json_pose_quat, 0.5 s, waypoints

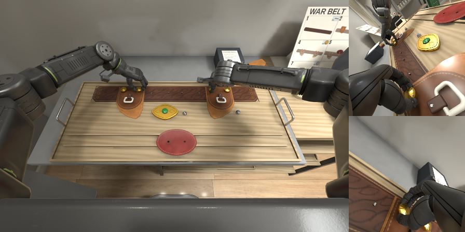R 592 -169 31, 0 0 -100, 98 -18 0, 19, tips 14 23 104, 21 54 106, 5 56 106, -8 35 47, -18 35 43. L 592 160 32, -1 0 -100, -9 100 0, 20, tips 14 -23 104, 20 -54 106, 6 -56 105, -9 -35 47, -18 -35 43. Base. Head 0 58. Camera 125 1 551, 53 0 -85, 0 -100 0
{"right": {"position": [0.592, -0.169, 0.031], "rotation": [0.002, -0.767, -0.641, 0.000], "gripper": 0.019, "thumb": [0.014, 0.023, 0.104], "index": [0.021, 0.054, 0.106], "middle": [0.005, 0.056, 0.106], "ring": [-0.008, 0.035, 0.047], "little": [-0.018, 0.035, 0.043]}, "left": {"position": [0.592, 0.160, 0.032], "rotation": [0.005, 0.045, -0.999, 0.002], "gripper": 0.020, "thumb": [0.014, -0.023, 0.104], "index": [0.020, -0.054, 0.106], "middle": [0.006, -0.056, 0.105], "ring": [-0.009, -0.035, 0.047], "little": [-0.018, -0.035, 0.043]}, "base": [0.000, 0.000, 0.000], "head": [-0.002, 1.011]}

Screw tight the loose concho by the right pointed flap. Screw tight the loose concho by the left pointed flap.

{"right": {"position": [0.592, -0.170, 0.035], "rotation": [0.008, -0.811, -0.585, 0.007], "gripper": 0.023, "thumb": [0.014, 0.022, 0.104], "index": [0.021, 0.056, 0.105], "middle": [0.005, 0.058, 0.106]}, "left": {"position": [0.593, 0.160, 0.034], "rotation": [-0.014, -0.024, -1.000, 0.001], "gripper": 0.023, "thumb": [0.013, -0.020, 0.104], "index": [0.020, -0.055, 0.106], "middle": [0.006, -0.058, 0.105], "little": [-0.018, -0.035, 0.042]}}
